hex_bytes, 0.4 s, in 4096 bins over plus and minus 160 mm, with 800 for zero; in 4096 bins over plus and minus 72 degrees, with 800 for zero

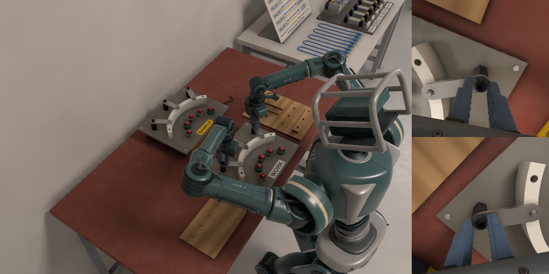R 174 1175 1158, 0 100 0, 44 0 -90, 20. L 31 1177 948, 0 100 0, -91 0 42, 20. Base. Camera 1239, -2 74 68, 100 3 0

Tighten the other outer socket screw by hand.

800801800806803249D1A800800800802803600FFF800800800
